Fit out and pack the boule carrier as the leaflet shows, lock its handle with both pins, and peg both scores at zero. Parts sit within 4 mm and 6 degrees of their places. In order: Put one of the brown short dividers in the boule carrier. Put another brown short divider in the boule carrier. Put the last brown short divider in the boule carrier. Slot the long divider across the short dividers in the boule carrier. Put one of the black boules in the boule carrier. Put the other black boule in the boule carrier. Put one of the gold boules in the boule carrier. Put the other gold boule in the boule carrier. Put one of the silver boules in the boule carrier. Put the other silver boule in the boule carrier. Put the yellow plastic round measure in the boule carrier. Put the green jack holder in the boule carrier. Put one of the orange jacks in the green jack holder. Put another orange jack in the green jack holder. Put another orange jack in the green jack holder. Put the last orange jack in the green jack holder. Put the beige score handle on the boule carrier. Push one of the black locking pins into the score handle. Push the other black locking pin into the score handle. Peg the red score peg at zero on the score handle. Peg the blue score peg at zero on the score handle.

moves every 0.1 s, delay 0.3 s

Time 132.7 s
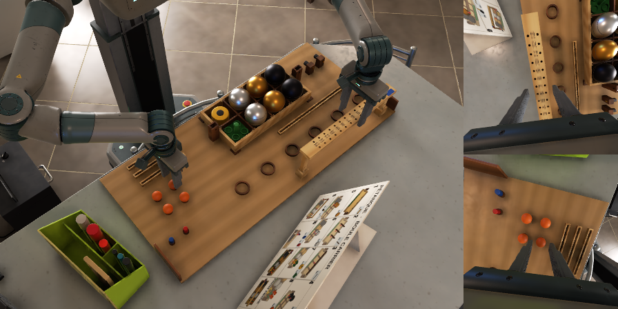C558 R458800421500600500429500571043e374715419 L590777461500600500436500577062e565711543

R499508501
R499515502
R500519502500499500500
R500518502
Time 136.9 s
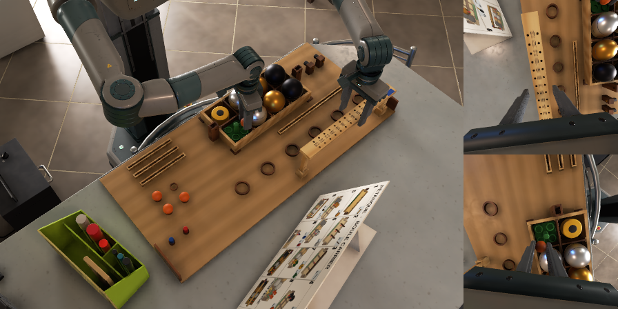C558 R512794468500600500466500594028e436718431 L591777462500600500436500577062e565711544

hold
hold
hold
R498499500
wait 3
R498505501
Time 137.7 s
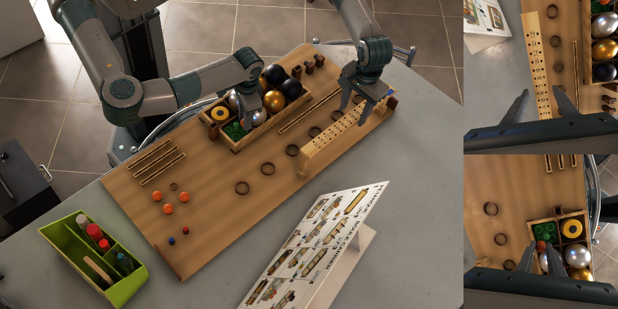C558 R512794467500600500466500594028e436717431 L591777462500600500436500577062e565711544

R497510501
R497516501
R498518501
R499516501
R500510501
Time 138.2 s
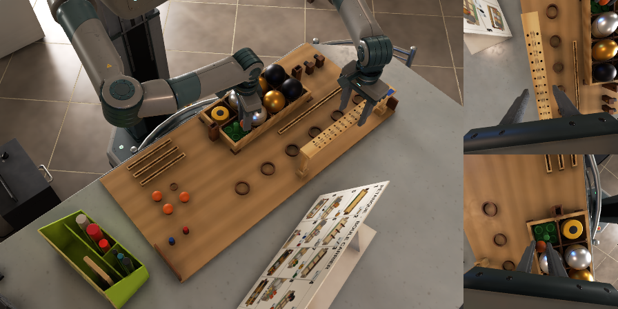C558 R512796467500600500466500594028e435718431 L591777462500600500436500577062e565711543

R499505501
hold
hold
R499499500
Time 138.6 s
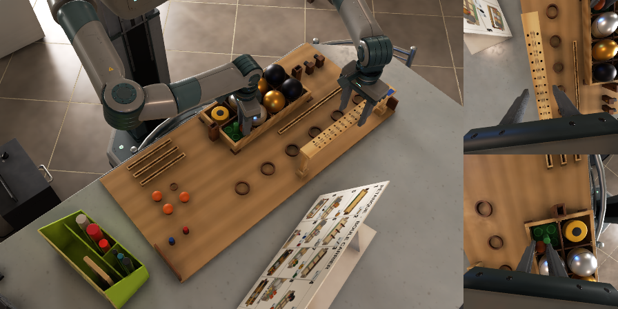C558 R512802467500600500466500594028e435722432 L591777461500600500436500577062e565711543

hold
R499499500500500500515
R499499501500500500506
hold
hold
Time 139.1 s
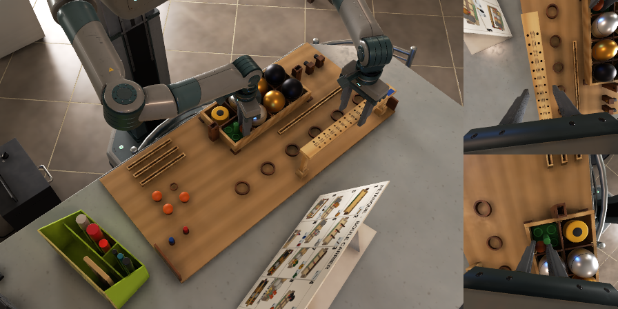C558 R512802467500600500466500594028e435722432 L591777462500600500436500577062e565711544

R499498501
R499493500
R498486500
R496476498
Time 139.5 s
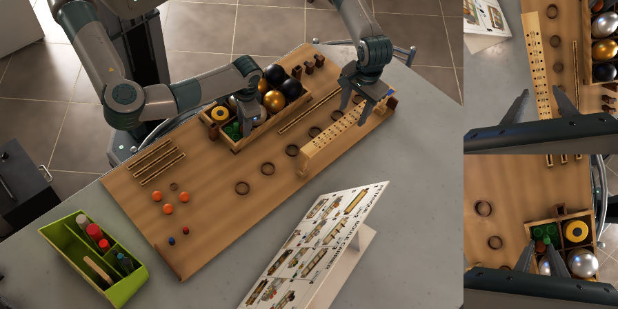C558 R512802468500600500466500594034e435722432 L591777462500600500436500577062e565711544

R493470494500499500500
R487471484500494500500
R479478474500489500500
R470489465500484500500
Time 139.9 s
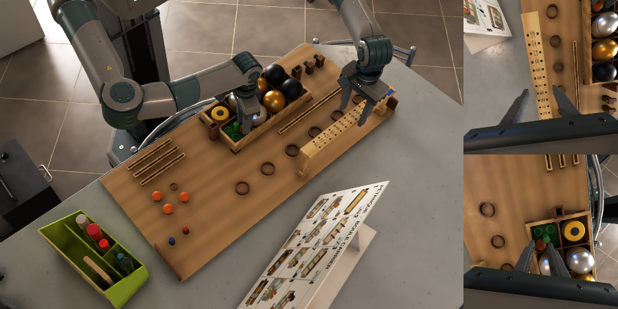C558 R511797467500600500466500594034e435720431 L591777462500600500436500577062e565711543

R465497459500481500500
R462503455500480501500
R462505453500480501510
R461506453500480501500e455497488
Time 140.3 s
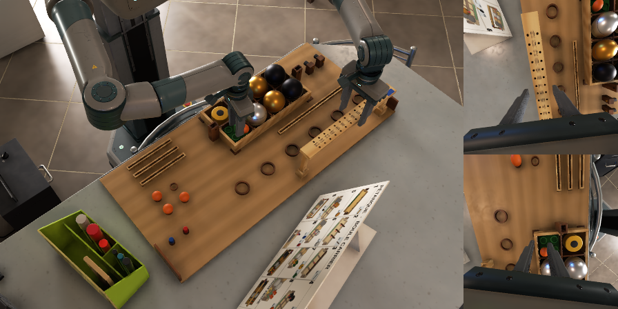C558 R502790456500600500450500587034e423715425 L591777462500600500436500577062e565711544

R461506453500480500500
R461505453500480500500
R461505453500480500500
R461506453500480500500
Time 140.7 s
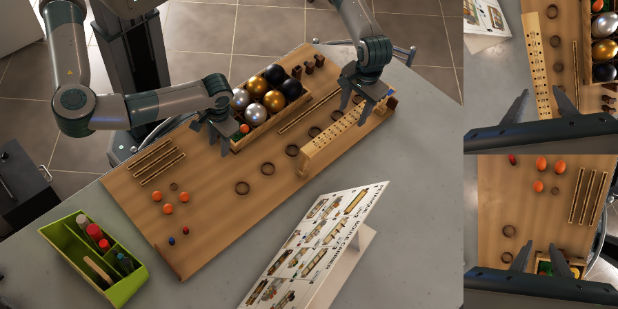C558 R489793439500600500430500572044e406714420 L590777461500600500436500577062e565711544

R462506454500480500500
R465507458500481500500
R470507464499482500500
R479509475499488501500
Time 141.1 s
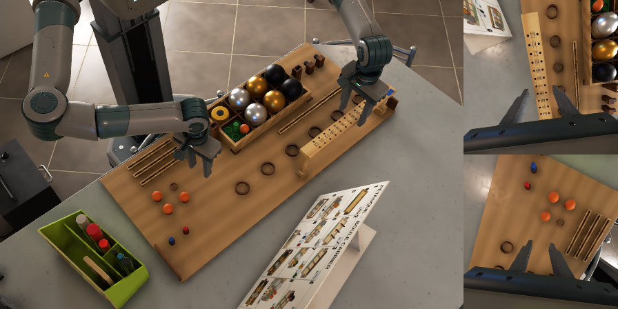C558 R475795421500600501415500553044e391714418 L590777461500600500436500577062e565711544

R487509485
R494508494
R498505499
R500503501
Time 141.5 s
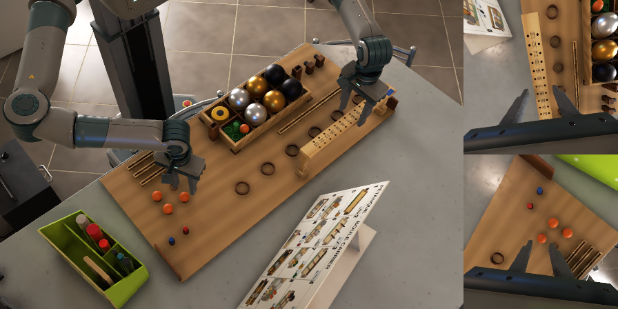C558 R467798411500600500408500538044e383715418 L590776461500600500436500577062e565711543

hold
hold
hold
hold
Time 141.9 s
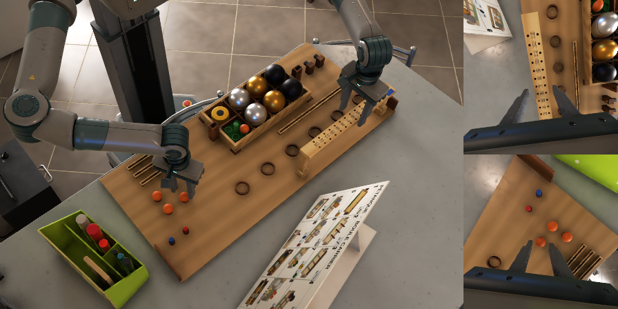C558 R467800410499600500407499538044e383716418 L590777461500600500436500577062e565711543

hold
hold
R500499502
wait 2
R500503502
R500507502
R500515501
R500519501
R500519501
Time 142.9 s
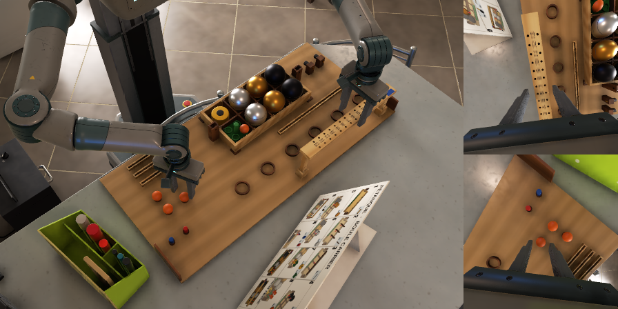C558 R467800410499600500408499538044e383716418 L590777461500600500436500577062e565711543

R500514501e504506501
R500507501e505501500
R500502501
hold
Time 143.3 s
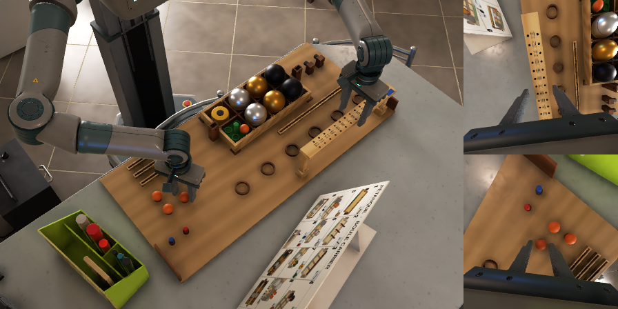C558 R467807410499600500408499538044e384719419 L590777461500600500436500577062e565711543

R500499502500500500460
R500499502500500499460
R500499502500500499464
R500499501
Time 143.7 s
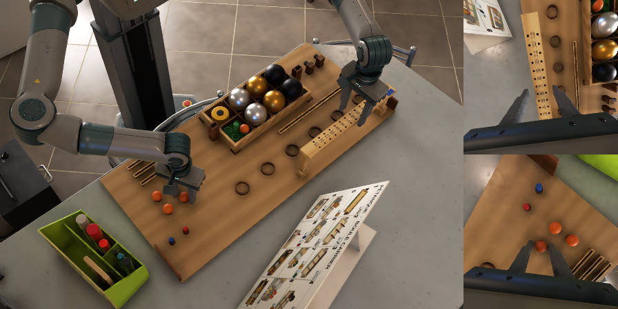C558 R467809410499600500408499538044e385719419 L590777461500600500436500577062e565711543

hold
hold
R501493504
R504488509500499500500
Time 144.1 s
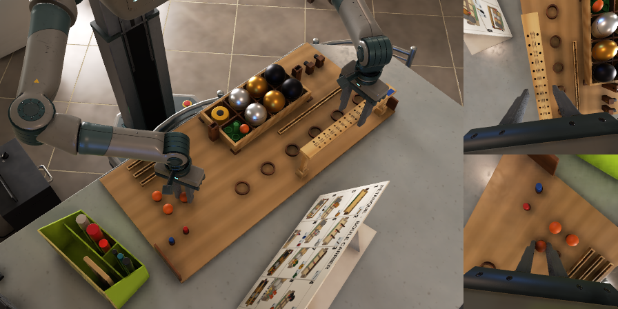C558 R467809410500600500408500538028e384719419 L590776461500600500436500577062e565711543

R511483520500494500500
R519483532500488501500
R526483543500483501500
R531484550500481501500
R532484554500480500500
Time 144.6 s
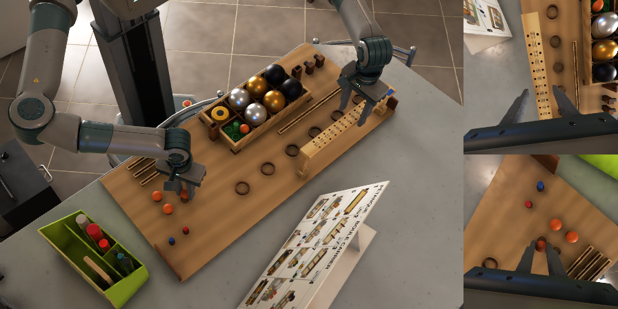C558 R468806413500600500407500536028e385718419 L590777461500600500436500577062e565711543

R532484555500480500500
R532483555500480500500
R532483555501480500500e545492507
R533484555501480500500
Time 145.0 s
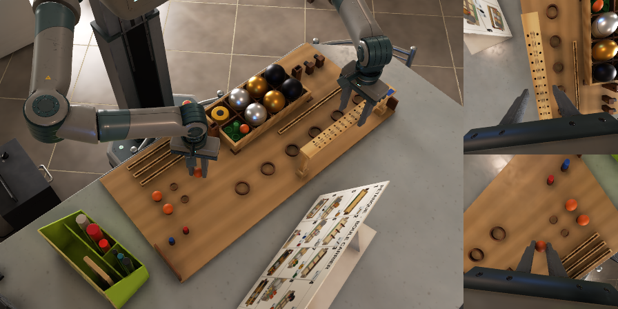C558 R478801429499600500401500515028e396716419 L590777461500600500436500577062e565711543

R533484555500480500500
R533484554500480500500
R532485553500480500500
R529490550501481500500
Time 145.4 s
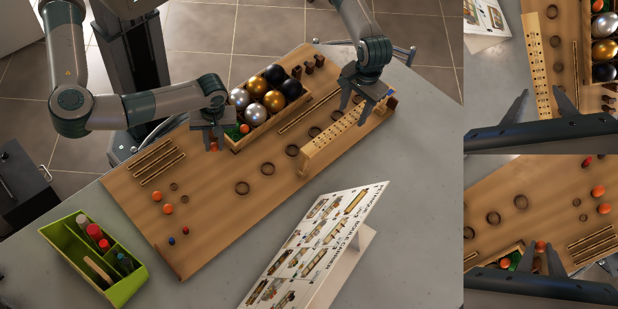C558 R491794451499600500401499487028e415713422 L590777461500600500436500577062e565711543

R525496543501483499500
R516505530500489499500
R509511517
R503511507
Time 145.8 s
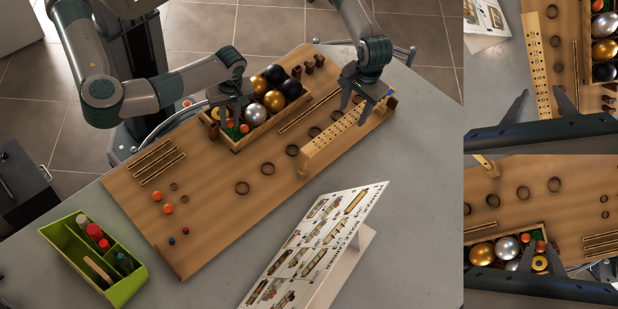C558 R503790469499600500407499464028e431712428 L591777462500600500436500577062e565711543

R500507502
R499503501
hold
R499500501
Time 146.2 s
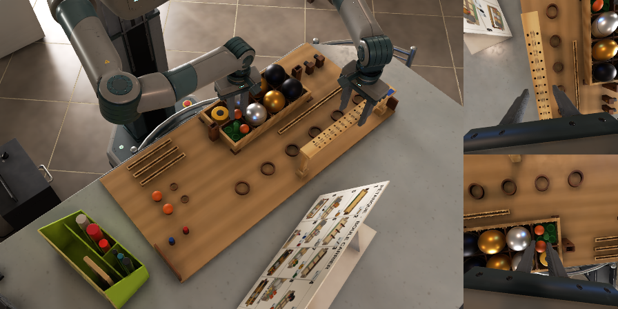C558 R506793475500600499409500458028e435714430 L591777462500600500436500577062e565711543

hold
R499500500
hold
hold
hold
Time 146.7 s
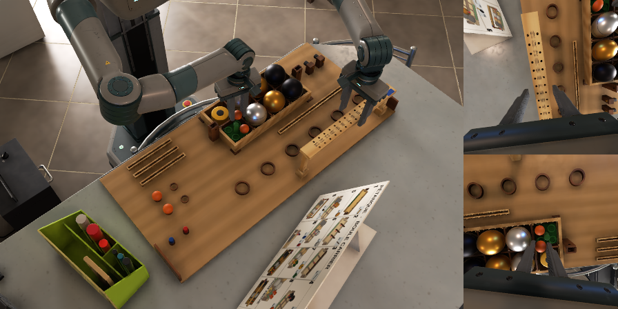C558 R506794475500600500409500458028e435715430 L591777462500600500436500577062e565711543

hold
hold
R498499500
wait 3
R498505501
R498510501
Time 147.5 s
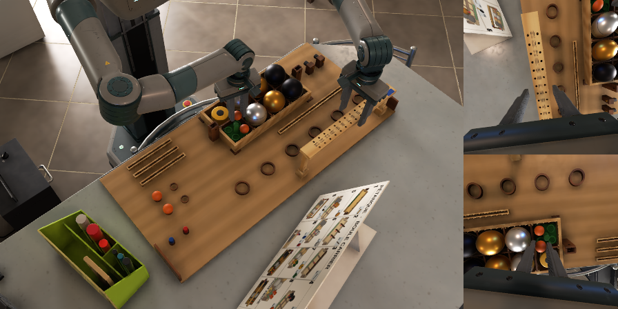C558 R506794474500600500409500458028e435715430 L591777462500600500436500577062e565711543

R498516500
R499518500
R499516500
R499511501
hold
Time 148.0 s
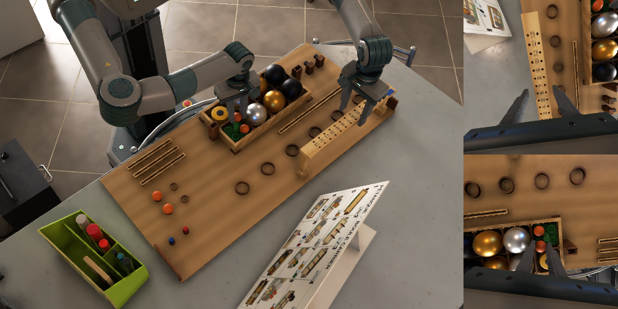C558 R506798474500600500409500458028e435718430 L591777462500600500436500577062e565711543

hold
hold
R499499500500499500514
R499499500500500500506
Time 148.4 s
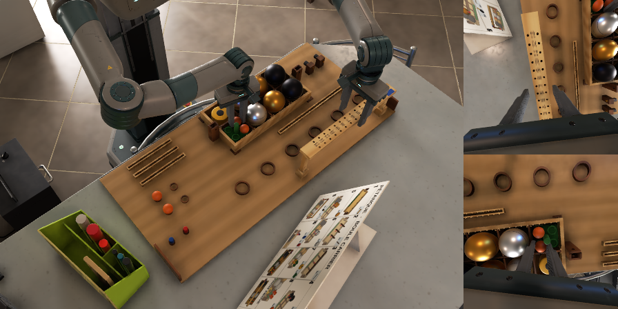C558 R506802474500600500409500458028e435720431 L591777462500600500436500577062e565711543

hold
R499499501500500500500
hold
R499493501
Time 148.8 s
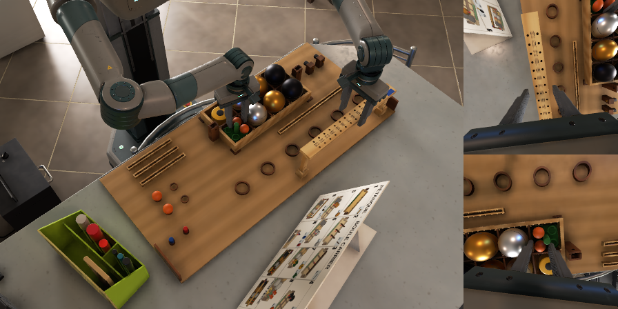C558 R506802474500600500410500457034e435720431 L591777462500600500436500577062e565711543

R499486500
R497476498
R492470494500501500500
R483471484500506500500
R472478473500511500500
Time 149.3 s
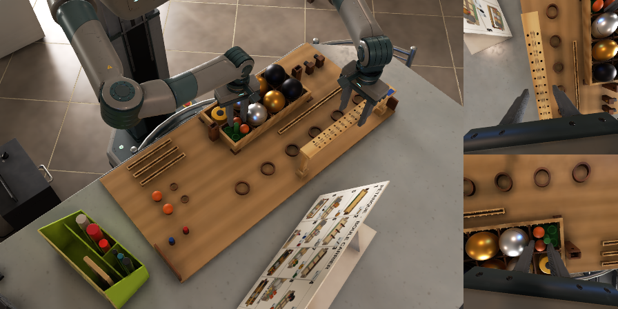C558 R506800474500600500410500457034e434718430 L591777462500600500436500577062e565711543

R464488463500515500500e457490482
R458497458500517500500
R456502456501517500500
R456504456501517500510
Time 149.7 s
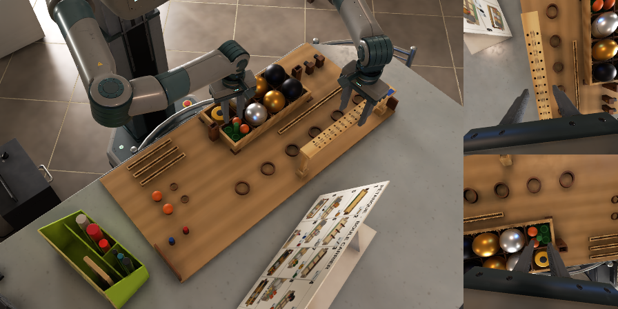C558 R501791470500600499407500463034e428713427 L591777462500600500436500577062e565711543

R457505456500517501500
R457505457500517501500
R457505457500517501500
R457505456500517500500e450500497
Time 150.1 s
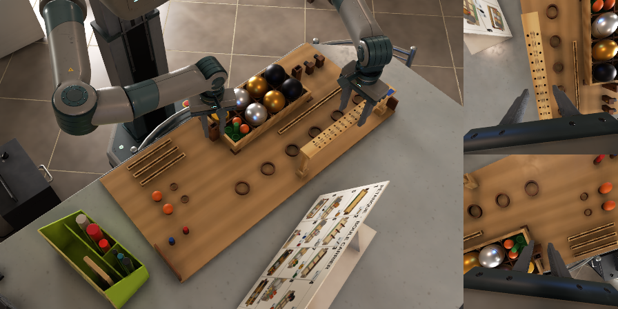C558 R487791454501600500402501482044e409712421 L590777461500600500436500577062e565711543

R457505456499517500500e452499499
R457505456499517500500e454499501
R457505457500517500500e456501503
R458505457500517500500e459500504
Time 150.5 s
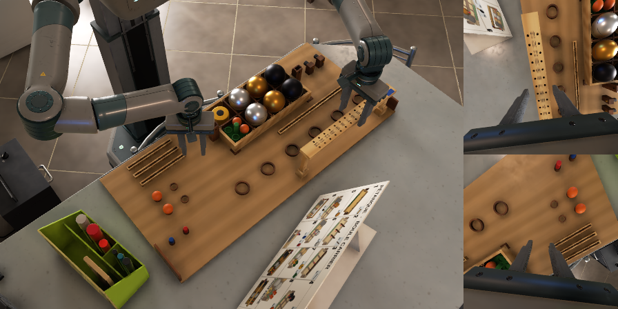C558 R472793438500600501400500503044e390713418 L590777461500600500436500577062e565711543

R460505460500516500500
R464507464499515501500
R474508474499510501500
R484510485
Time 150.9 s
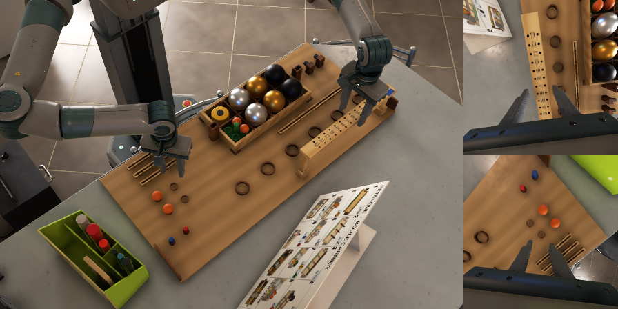C558 R457795422500600501403500524044e373712419 L590776461500600500436500577062e565711543

R493508494500502500500
R498505499
R500502501
hold
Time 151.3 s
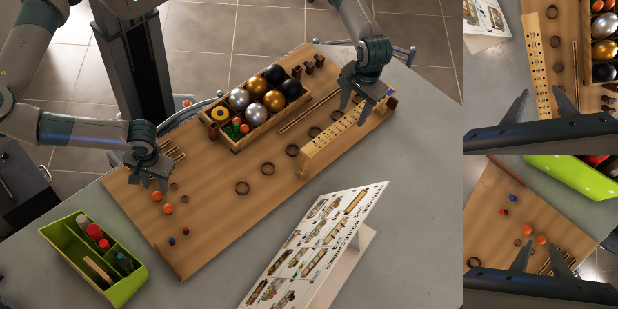C558 R446799411500600501407500537044e363713421 L590776461500600500436500577062e565711543

R500500501
hold
hold
R500499502
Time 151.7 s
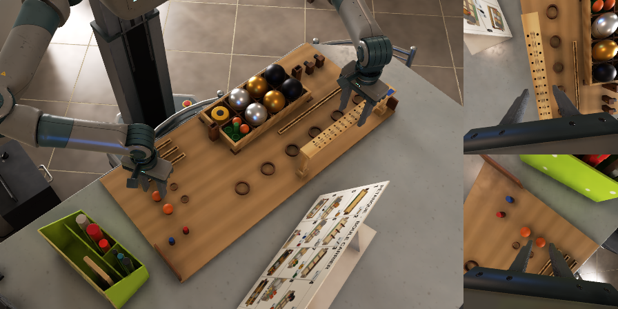C558 R446800411500600501407500538044e363714421 L590777461500600500436500577062e565711543

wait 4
R501499502
hold
hold
hold
R500502502499500500500
R500507502
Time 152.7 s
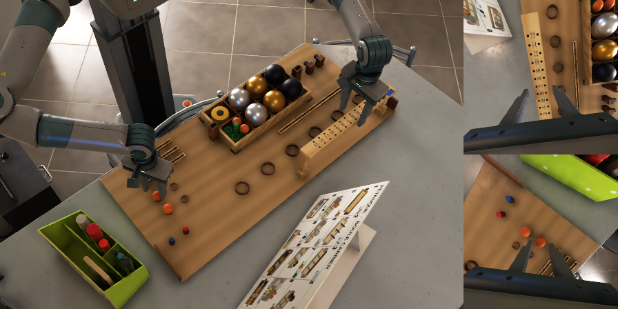C558 R446801411500600501407500538044e363714421 L590777461500600500436500577062e565711543

R500514502
R500519501
R500518501
R500513501
R500507501
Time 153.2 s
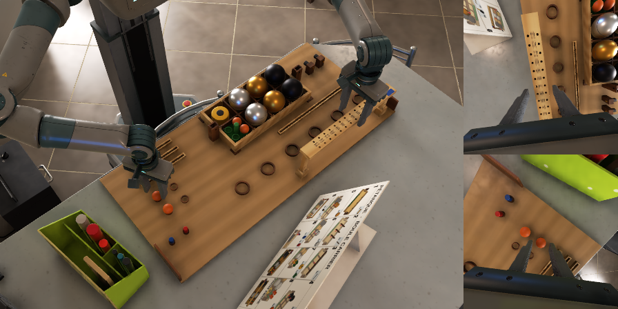C558 R446804411500600500407500538044e364716421 L590776461500600500436500577062e565711543

hold
hold
R500499502499500500460
R500499502499500500460
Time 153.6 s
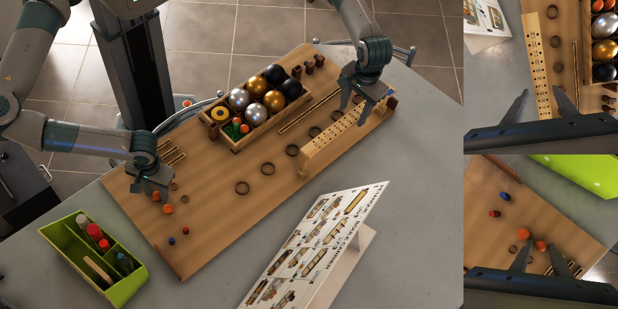C558 R446809411500600500407500538044e365718421 L590777461500600500436500577062e565711543

R501499501500500500471
hold
hold
hold
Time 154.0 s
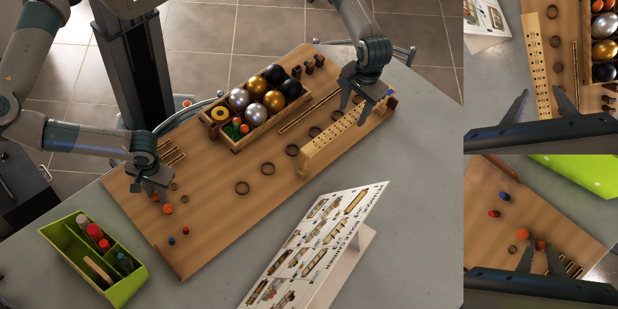C558 R446809411500600499407500538028e365718421 L590776461500600500436500577062e565711543

R501492502
R502485503
R508475510499502500500
R515470519500505500500
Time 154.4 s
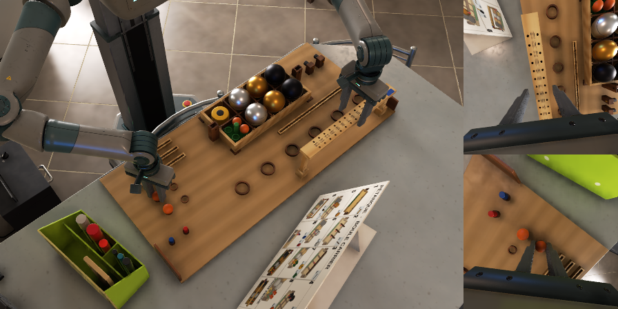C558 R446809411500600500407500538028e365718421 L590776461500600500436500577062e565711543

R524472529500510500500
R532477536500515500500e533492494
R537484541500518501500
R540488544500519500500
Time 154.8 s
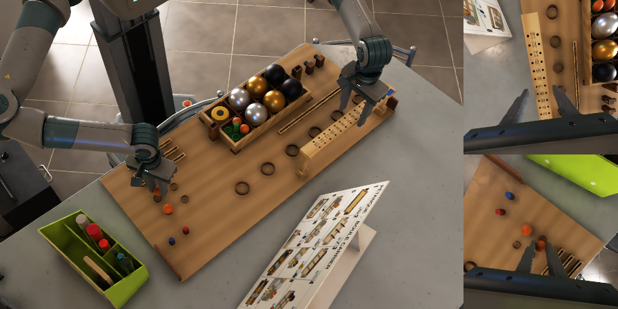C558 R449802414500600499408500540028e366715420 L590777461500600500436500577062e565711543

R541490546500519500500
R541490547500519500500
R541490547500519500500
R541490547501519500500
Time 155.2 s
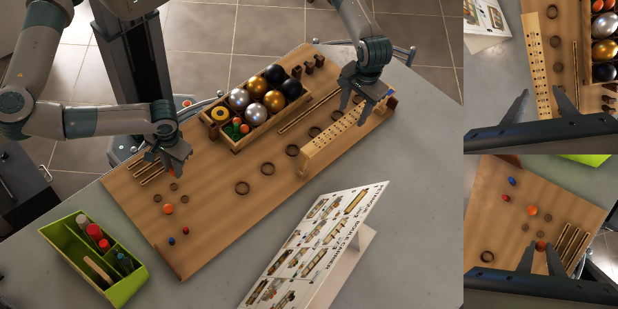C558 R463795429500600499420500560028e382714418 L590777461500600500436500577062e565711543

R541490546501519499500
R541490546500519499500e553498508
R541490546500519499500
R540491545500518500500
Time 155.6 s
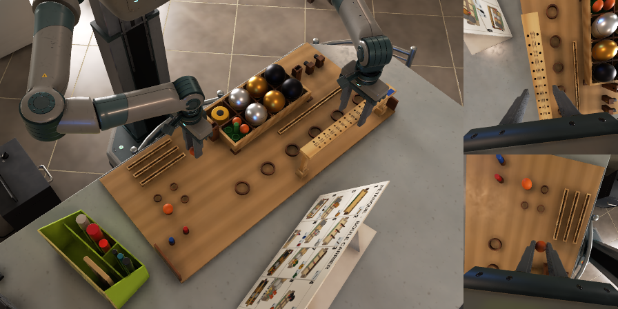C558 R476793443499600499434500575028e395714419 L590776461500600500436500577062e565711543

R536497541500517500500
R531502534500515500500
R520509524500510499500
R511512513
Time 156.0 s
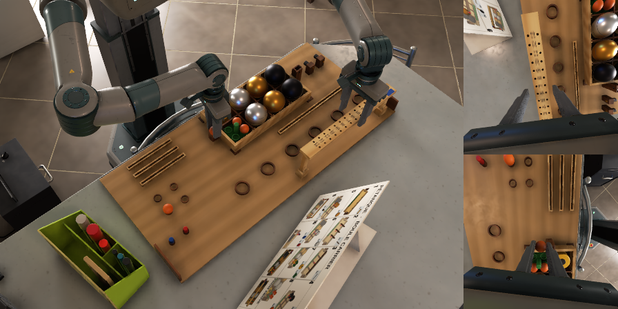C558 R490789459499600500453500588028e414714422 L590777461500600500436500577062e565711543

R503511506
R500507502
hold
R499502500
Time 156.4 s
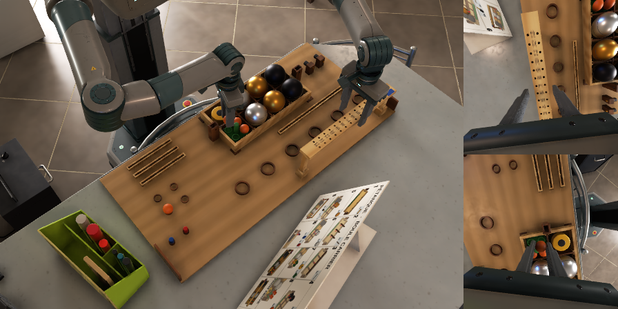C558 R499792468499600500465500594028e426716426 L591777462500600500436500577062e565711543

hold
hold
hold
hold
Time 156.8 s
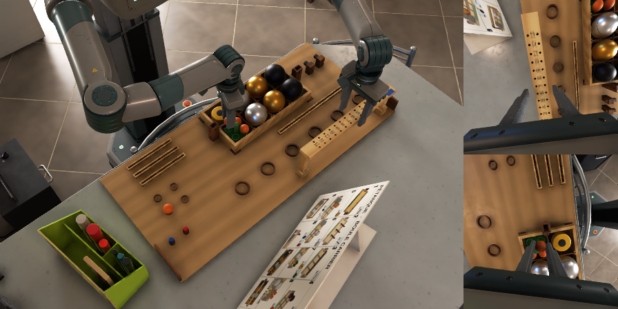C558 R499794469500600500465500594028e426718427 L590777462500600500436500577062e565711543

hold
hold
R498499500
hold
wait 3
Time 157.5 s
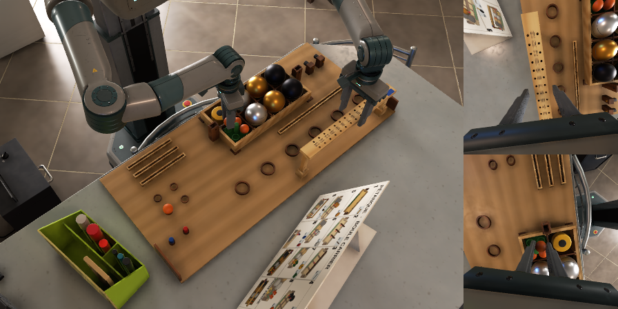C558 R499794468500600500465500594028e426718426 L591777462500600500436500577062e565711543

R499505502
R499510502
R499516502
R499518501
R499516500
